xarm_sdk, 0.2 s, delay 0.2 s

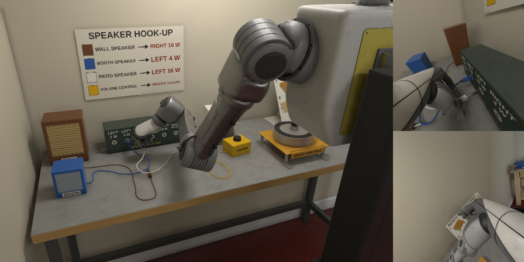R 552 -313 461, 68 54 -50, 56 -82 -12, 104, tips 9 -10 133, 25 112 135, 7 113 135, -11 113 131. L 675 422 54, 33 2 -94, 5 -100 0, 0, tips 18 -40 123, 19 -61 124, 7 -48 68, -11 -47 60. Base. Camera -482 576 675, 85 -29 -43, -32 -95 1
right.set_servo_cartesian([551.8, -312.7, 460.7, -166.7, -59.1, 23.0])
right.set_gripper_position(850)
right.move_thumb(8.8, -10.0, 133.1)
right.move_index(24.9, 112.3, 134.9)
right.move_middle(6.5, 112.7, 135.3)
right.move_ring(-11.4, 113.1, 131.3)
left.set_servo_cartesian([675.4, 422.0, 54.0, -179.9, -19.3, 2.9])
left.set_gripper_position(0)
left.move_thumb(17.9, -40.4, 122.9)
left.move_index(18.9, -61.3, 123.9)
left.move_middle(7.2, -48.3, 67.7)
left.move_ring(-10.9, -46.9, 60.1)
base.move(0.0, 0.0, 0.0)

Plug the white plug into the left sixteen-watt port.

right.set_servo_cartesian([551.9, -312.8, 460.5, -166.7, -59.0, 23.0])
left.set_servo_cartesian([690.5, 422.1, 53.9, -180.1, -20.7, 2.1])
left.move_thumb(22.9, -71.4, 104.9)
left.move_index(25.9, -33.2, 103.9)
left.move_middle(7.2, -48.3, 68.3)
left.move_ring(-10.9, -47.0, 60.1)
base.move(0.2, 0.0, 0.0)
